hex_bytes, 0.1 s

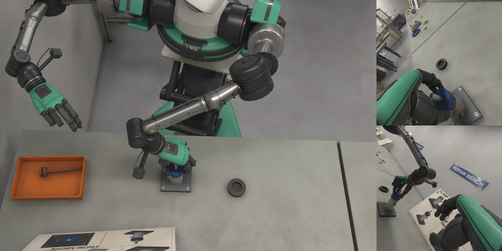R -320 918 479, 38 82 -43, 57 -57 -59, 34, tips 15 22 124, 24 71 125, 6 71 126, -10 40 66, -22 39 59. L -26 1049 397, -1 100 2, -100 -1 9, 40, tips 16 -18 124, 24 -74 125, 6 -72 125, -10 -43 56, -22 -42 51. Base. Camera 1163, 1 89 46, 100 -1 0

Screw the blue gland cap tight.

800800800800800800A3E80080080080080080080080080080080080080080080080D800801800800800BC07EA8037F5800800800800800800800800800800800800800800800
